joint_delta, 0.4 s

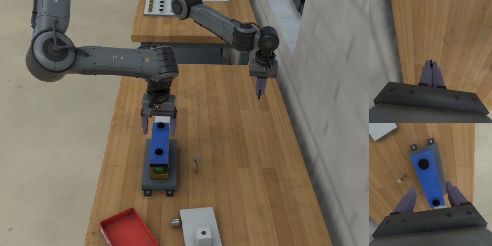R joints 41 40 -85 109 -73 -44 23, 281 -158 165, 0 0 -100, -79 -61 0, 75. L joints -9 1 -3 99 41 -90 89, 360 281 142, 0 0 -100, -80 -60 0, 5. Torso joints 730. Base. Camera 991 -834 963, -53 59 -62, 73 68 2

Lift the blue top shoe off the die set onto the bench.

R499488488490510494449500 L500500500500500500500495 B500500500
